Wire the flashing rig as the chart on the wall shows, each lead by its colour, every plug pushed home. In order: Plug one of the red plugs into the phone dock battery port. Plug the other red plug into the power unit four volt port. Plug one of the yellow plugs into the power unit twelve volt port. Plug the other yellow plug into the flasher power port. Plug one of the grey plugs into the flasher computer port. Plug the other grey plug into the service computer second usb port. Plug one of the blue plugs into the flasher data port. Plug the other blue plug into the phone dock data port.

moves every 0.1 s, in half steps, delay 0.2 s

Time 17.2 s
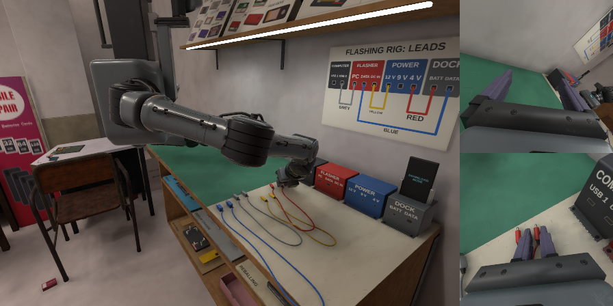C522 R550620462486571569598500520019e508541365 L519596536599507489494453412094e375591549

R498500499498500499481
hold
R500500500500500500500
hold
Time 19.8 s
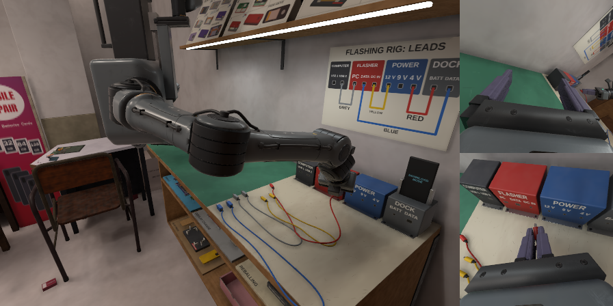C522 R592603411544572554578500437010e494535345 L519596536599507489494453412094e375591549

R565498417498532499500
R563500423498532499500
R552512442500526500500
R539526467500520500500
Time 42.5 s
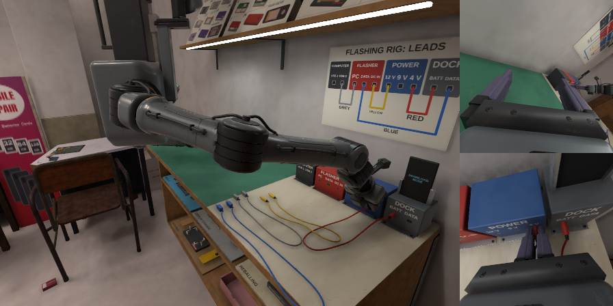C522 R611612407557574536553500415011e504540357 L519596537599507489494453412094e375592550

R496502498
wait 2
R498500499
R500500500499500502510
hold
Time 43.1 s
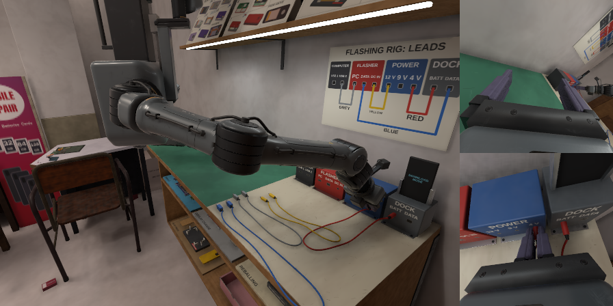C522 R611612407557574536553500415011e503540357 L520596537599507489494453412094e375592550

hold
hold
hold
hold
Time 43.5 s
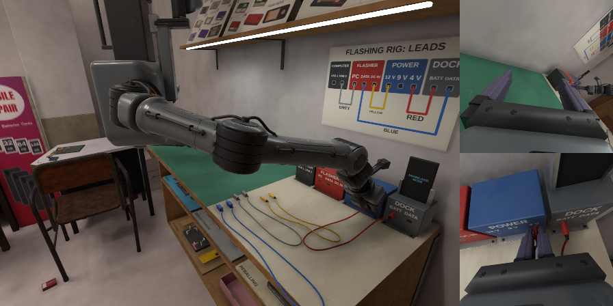C522 R611612407557574536553500415021e503540357 L519596536599507489494453412094e375592550

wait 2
R495490496
R488478492500498500500
R479466488500488500500
R473458488500476500500
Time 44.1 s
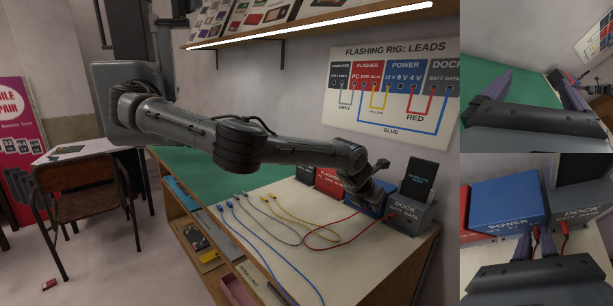C522 R610609406557574536553500415021e502539355 L519596537599507489494453412094e375592550

R468460494500470500500
R461470504502466501500e487474481
R452484514502462501500
R445496521500462500500
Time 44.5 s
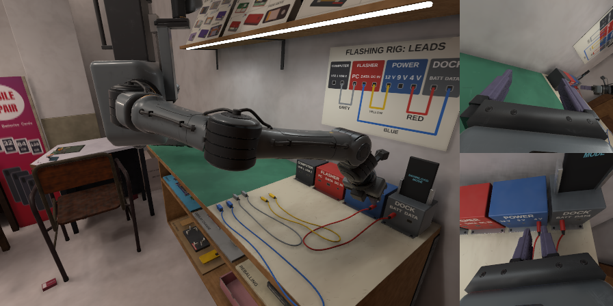C522 R604602405550574545568500426021e499534350 L520596536599507489494453412094e375591550

R439504528500462500500
R436506531502462501500
R436506531502464501500
R436504531500462500500
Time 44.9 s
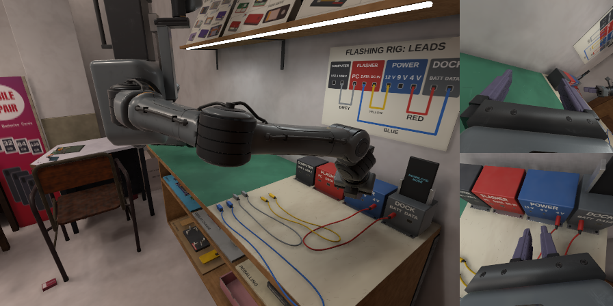C522 R589601411532574560588500452021e496532347 L519596537599507489494453412094e375591550

R436504531500462500500
R437504529502462501500
R435506528502462501500
R435506528502464501497
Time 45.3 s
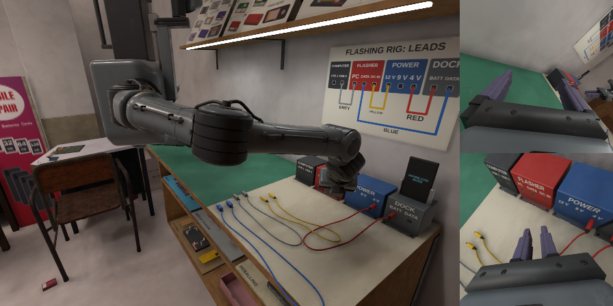C522 R577602417517573566597500475021e495530346 L519596536599507489494453412094e375591550

R435506528500464500497
R435506528500462500497
R435504528502462501500
R436506526502462501500
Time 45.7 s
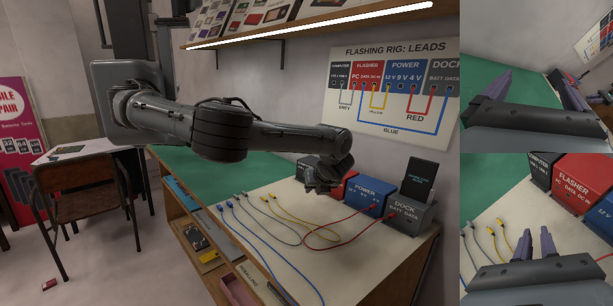C522 R562603423498573568600500503021e496529346 L519596536599507489494453412094e375591550

R438508525500462500500
R442510522500464500500
R454514519499470502500
R471520511500476500500
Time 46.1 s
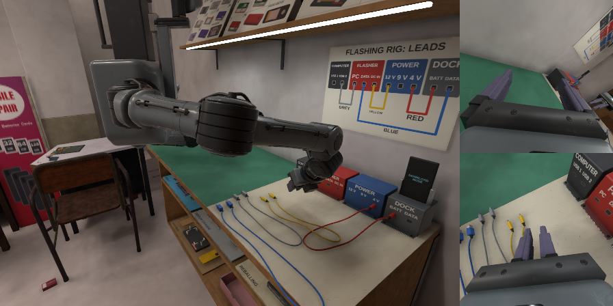C522 R548605429478572565595499532018e499527350 L519596536599507489494453412094e375591550

R483520503500482500500
R491518500500490500500
R497512501500494500500
R500510500500496500500
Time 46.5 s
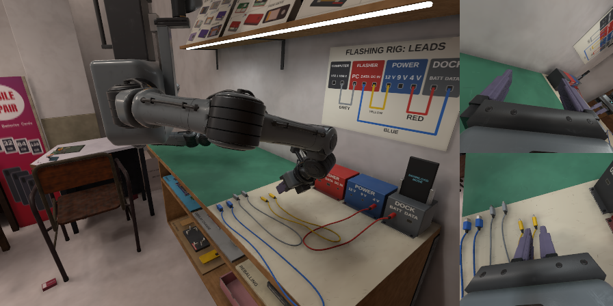C522 R542609431468572561588499547018e502527354 L519596537599507489494453412094e375591549

R500506500500496500500
R497504501
R500504500
hold
